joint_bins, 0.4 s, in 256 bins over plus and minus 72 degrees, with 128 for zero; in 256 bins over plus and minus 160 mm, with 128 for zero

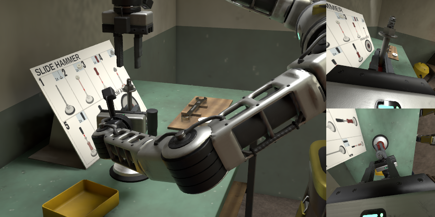R joints 110 7 -96 65 -71 94 151, 497 -3 297, 1 1 -100, -100 6 0, 34. L joints 58 33 -79 77 -11 42 -108, 501 -24 168, 8 -100 -1, -100 -8 0, 12. Torso joints 472. Base. Camera 176 963 546, 22 -91 -34, -97 -24 -1

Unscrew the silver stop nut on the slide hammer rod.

122 130 124 133 124 120 139 79 128 128 128 128 128 128 128 1 128 128 128 128
